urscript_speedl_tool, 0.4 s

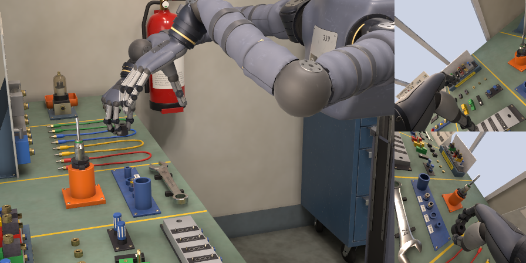R -219 559 1731, 0 100 0, -63 0 -78, 26, tips 15 28 124, 24 68 126, 7 69 126, -10 41 57, -22 41 51. L -95 364 1286, 0 100 0, 97 0 25, 96, tips 15 12 123, 21 -106 124, 4 -106 125, -13 -107 122, -28 -104 102. Base. Camera 697, -1 31 95, 100 2 0

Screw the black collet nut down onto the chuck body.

speedl(in_tool([0.010, 0.068, -0.215, 0.00, -0.01, -0.59]), a=5) # right
rq_move(224) # right
set_thumb([0.000, 0.000, 0.000]) # right
set_index([0.000, 0.000, 0.000]) # right
set_middle([0.000, 0.000, 0.000]) # right
set_ring([-0.001, 0.003, 0.000]) # right
set_little([0.000, 0.000, 0.000]) # right
speedl(in_tool([0.000, 0.000, 0.000, 0.00, 0.00, 0.00]), a=5) # left
rq_move(0) # left
set_thumb([0.000, 0.000, 0.000]) # left
set_index([0.000, 0.000, 0.000]) # left
set_middle([0.000, 0.000, 0.000]) # left
set_ring([0.000, 0.000, 0.000]) # left
set_little([0.000, 0.000, 0.000]) # left
set_base([0.000, 0.000, 0.000])
